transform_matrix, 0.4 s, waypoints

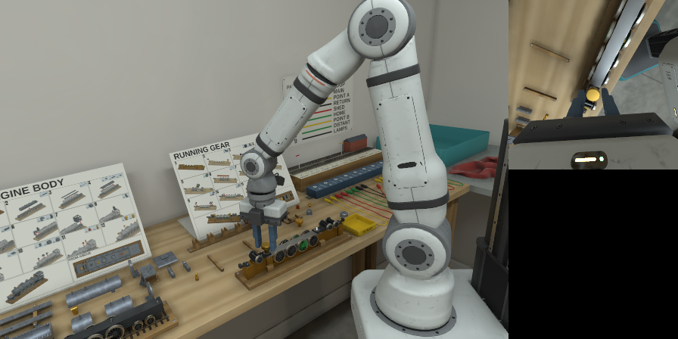R 376 -139 944, 0 0 -100, -93 38 0, 31. Base. Camera 289 590 1403, 13 -94 -33, -99 -11 -9
matrix: -0.376 -0.927 0.001 0.376 -0.927 0.376 -0.003 -0.139 0.002 -0.002 -1.000 0.944; gripper: 0.031
base: 0.000 0.000 0.000

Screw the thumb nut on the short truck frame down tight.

matrix: 0.550 -0.835 -0.001 0.375 -0.835 -0.550 -0.004 -0.140 0.003 0.003 -1.000 0.944
